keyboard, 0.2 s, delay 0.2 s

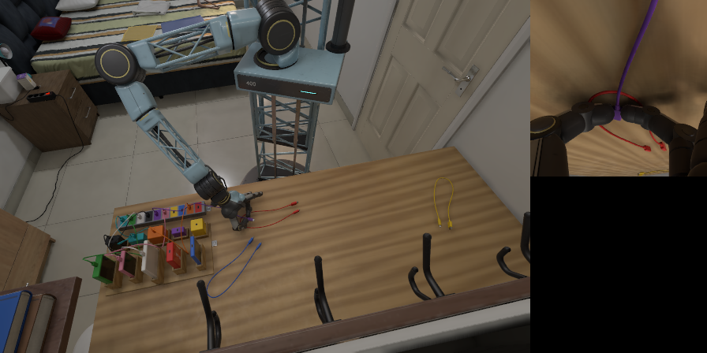R -119 1009 500, 43 90 -4, 28 -9 96, 7, tips 0 -18 157, 30 120 161, 0 13 161, -30 121 160. Camera 1016, -3 81 58, 100 4 0

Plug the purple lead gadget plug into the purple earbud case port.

> r3 x7 thumb 0 1 -1 index 0 -3 2 middle 0 -2 0 ring 0 -2 1
